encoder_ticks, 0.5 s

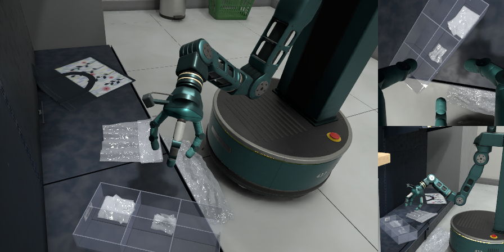R joints -7 15 111 44 -77 133, 533 170 360, 30 29 -91, -42 -82 -40, 80, tips 0 -49 152, 42 24 152, -42 24 152. Torso joints 100. Camera 727 564 815, -39 -66 -64, -90 42 11
1964,2224,3310,2545,1167,3566,80,0,-49,152,42,24,152,-42,24,152,100

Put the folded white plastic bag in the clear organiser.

done
